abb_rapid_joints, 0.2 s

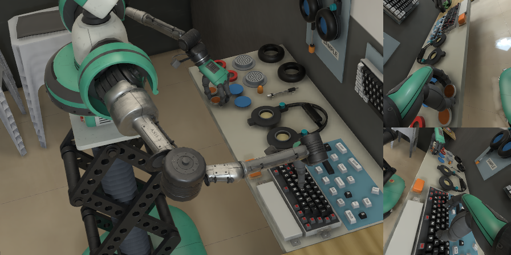R joints 37 73 -42 86 113 -68 -72, 446 -375 83, -1 1 -100, 34 94 1, 64, tips 15 7 125, 24 86 126, 7 86 126, -10 40 66, -22 39 59. L joints 29 58 -57 124 49 -49 4, 359 100 15, 0 0 -100, -58 81 0, 36, tips 15 -20 125, 24 -71 125, 6 -71 126, -10 -41 66, -21 -39 59. Torso joints 328. Base. Camera -58 -1369 1249, 16 73 -66, 95 -29 -9
T_ROB_R: MoveAbsJ [37.1,73.1,-42.3,86.1,112.6,-68.1,-72.2], vmax, fine, tool0;
T_ROB_R: g_MoveTo 64.1;
T_ROB_R: Set_thumb [15.0,6.7,124.8];
T_ROB_R: Set_index [23.7,85.9,125.8];
T_ROB_R: Set_middle [6.6,85.7,125.7];
T_ROB_R: Set_ring [-10.2,40.5,65.6];
T_ROB_R: Set_little [-21.6,39.0,59.3];
T_ROB_L: MoveAbsJ [28.8,58.3,-57.0,124.2,49.2,-49.0,4.1], vmax, fine, tool0;
T_ROB_L: g_MoveTo 36.2;
T_ROB_L: Set_thumb [14.6,-20.0,124.8];
T_ROB_L: Set_index [23.7,-71.5,125.5];
T_ROB_L: Set_middle [6.0,-70.9,126.0];
T_ROB_L: Set_ring [-10.2,-40.6,65.8];
T_ROB_L: Set_little [-21.2,-39.5,59.1];
Set_torso [327.8];
Set_base [0.0,0.0,0.0];

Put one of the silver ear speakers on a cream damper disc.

T_ROB_R: MoveAbsJ [37.2,73.1,-42.3,86.1,112.6,-68.2,-72.2], vmax, fine, tool0;
T_ROB_R: Set_thumb [15.0,6.9,124.8];
T_ROB_R: Set_index [23.7,86.1,125.8];
T_ROB_R: Set_middle [6.5,85.9,125.7];
T_ROB_R: Set_ring [-10.3,40.4,65.6];
T_ROB_R: Set_little [-20.7,39.2,58.7];
T_ROB_L: MoveAbsJ [28.7,58.3,-57.1,124.0,49.1,-48.9,4.0], vmax, fine, tool0;
T_ROB_L: g_MoveTo 20.5;
T_ROB_L: Set_thumb [15.6,-23.0,123.9];
T_ROB_L: Set_index [23.6,-69.9,125.5];
T_ROB_L: Set_middle [6.0,-68.5,125.1];
T_ROB_L: Set_little [-20.9,-39.6,58.7];
Set_base [0.2,-0.1,0.0];
